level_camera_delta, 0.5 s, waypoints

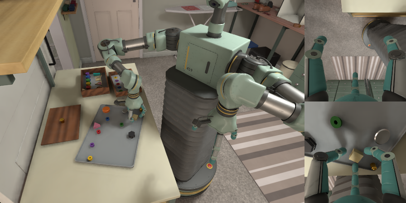R -80 737 708, 0 100 0, 32 0 95, 50, tips 0 -33 146, 29 17 147, -28 16 147. L 234 524 390, 0 100 0, -69 0 72, 142, tips 0 82 147, 71 -41 147, -71 -41 147. Base. Camera 764, 2 66 75, 100 -3 0

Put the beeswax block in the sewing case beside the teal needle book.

R500500500500500500485t500507500i492495500m507496500 L500500500500500500500 B500500500
